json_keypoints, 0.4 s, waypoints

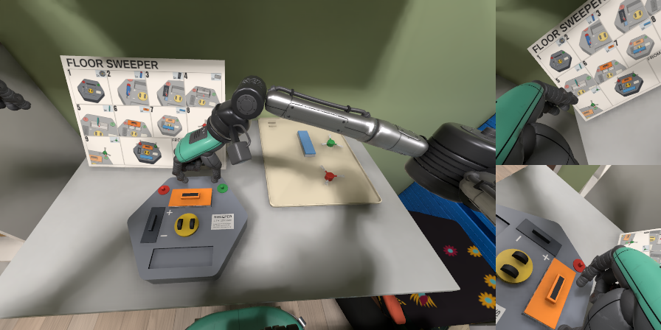R 437 61 107, 1 3 -100, 7 100 3, 33, tips 15 14 124, 15 80 125, 7 44 73, -10 42 63, -22 40 57. L 420 316 285, 0 0 -100, -100 -1 0, 96, tips 15 12 123, 21 -106 124, 4 -106 125, -13 -107 122, -28 -104 102. Base. Head -7 37. Camera 171 -10 448, 65 -10 -75, -12 -99 2
{"right": {"points": [436.1, 57.9, 226.6, 435.0, 35.2, 105.8, 438.4, 87.6, 107.4], "thumb": [14.7, 14.2, 124.4], "index": [14.6, 80.0, 125.2], "middle": [6.5, 43.7, 73.4], "ring": [-9.8, 41.7, 62.9], "little": [-22.1, 39.7, 56.6]}, "left": {"points": [420.0, 315.9, 404.7, 362.0, 315.2, 284.7, 478.0, 316.2, 284.7], "thumb": [15.1, 12.0, 123.1], "index": [21.1, -105.7, 124.2], "middle": [4.0, -106.2, 125.3], "ring": [-12.5, -106.9, 121.5], "little": [-28.1, -104.4, 102.2]}, "base": [0.0, 0.0, 0.000], "head": [-0.120, 0.652]}

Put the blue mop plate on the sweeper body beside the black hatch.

{"right": {"points": [503.0, -89.2, 232.0, 520.0, -113.7, 112.7, 523.6, -60.8, 114.2], "thumb": [14.8, 14.8, 124.4], "index": [15.1, 80.0, 125.3], "middle": [6.5, 43.7, 73.9], "ring": [-9.8, 40.6, 65.8], "little": [-21.2, 38.6, 59.5]}, "left": {"points": [420.2, 315.2, 404.6, 362.2, 314.6, 284.6, 478.2, 315.6, 284.5]}}
